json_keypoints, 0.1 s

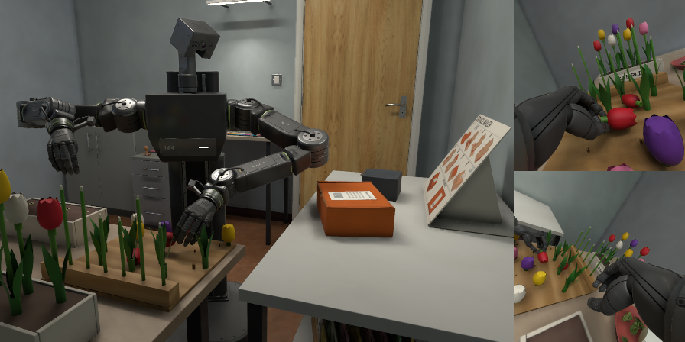R 439 -248 198, 19 24 -95, 93 27 26, 18, tips 13 24 104, 18 54 105, 3 55 106, -10 55 102, -23 57 92. L 544 27 47, 31 -50 -81, -91 8 -40, 5, tips 13 -31 104, 18 -50 105, 3 -47 104, -10 -44 102, -24 -46 92. Base. Camera 1402 179 413, -97 4 -23, 4 100 0
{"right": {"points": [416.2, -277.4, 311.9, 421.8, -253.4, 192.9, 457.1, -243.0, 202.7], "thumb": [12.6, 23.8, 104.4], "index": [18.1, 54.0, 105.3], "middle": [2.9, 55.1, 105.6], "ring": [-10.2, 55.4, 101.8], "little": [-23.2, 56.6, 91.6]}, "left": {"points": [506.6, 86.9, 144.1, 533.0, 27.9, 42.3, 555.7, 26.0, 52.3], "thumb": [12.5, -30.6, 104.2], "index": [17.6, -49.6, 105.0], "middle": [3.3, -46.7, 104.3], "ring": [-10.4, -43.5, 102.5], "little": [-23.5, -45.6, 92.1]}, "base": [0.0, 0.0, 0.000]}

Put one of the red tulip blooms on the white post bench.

{"right": {"points": [416.3, -277.3, 311.8, 421.9, -253.4, 192.8, 457.2, -242.9, 202.7], "thumb": [12.4, 23.8, 104.3], "middle": [2.9, 55.0, 105.6], "little": [-23.3, 56.3, 91.6]}, "left": {"points": [506.5, 90.1, 145.3, 534.9, 30.9, 44.4, 553.2, 29.4, 52.3], "thumb": [13.6, -34.1, 103.0], "index": [17.8, -46.6, 104.2], "middle": [3.3, -46.8, 104.3]}, "base": [0.0, 0.2, 0.000]}
